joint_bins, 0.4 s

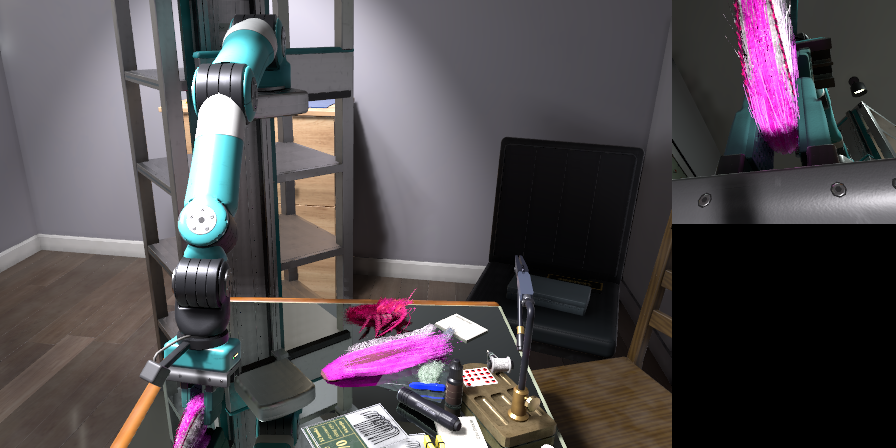R joints 35 95 48 2 25 9, 714 -452 28, 14 -14 -98, -71 -70 0, 19. Torso joints 857. Camera 1363 -652 547, -78 52 -34, 55 83 -1

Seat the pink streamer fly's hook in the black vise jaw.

124 95 170 129 119 132 1 128
